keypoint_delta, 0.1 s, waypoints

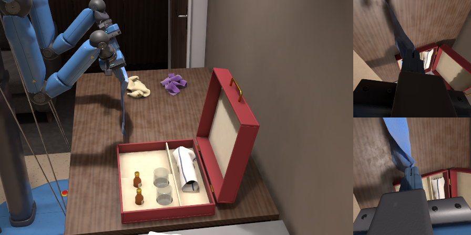R -218 850 1667, 29 88 37, 93 -35 13, 1. L -262 846 1910, 39 88 -27, 90 -42 -9, 2. Base. Camera 1172, 1 53 85, 100 -1 0

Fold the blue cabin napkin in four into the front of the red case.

R497493490506497504498499504 L500497498500500500508496492 B500500500
